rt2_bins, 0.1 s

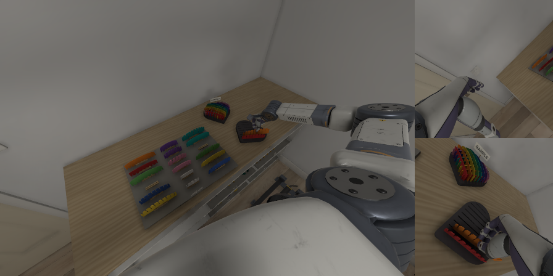R 503 -558 74, -17 -8 -98, 94 -30 -14, 0, tips 16 41 124, 22 54 122, 4 53 124, -10 41 67, -21 38 63. L 357 513 489, 0 0 -100, -100 0 0, 96, tips 15 12 123, 21 -106 124, 4 -106 125, -13 -107 122, -28 -104 102. Base. Head -26 50. Camera 119 -34 687, 57 -28 -77, -44 -90 0

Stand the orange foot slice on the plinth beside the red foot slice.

0 129 129 128 127 127 128 255 128 128 128 128 128 128 128 128 128 128 128 128 128 128 128 128 128 128 128 128 128 0 128 128 128 128 128 128 128 128 128 128 128 128 128 128 128 128 128 128 128 128
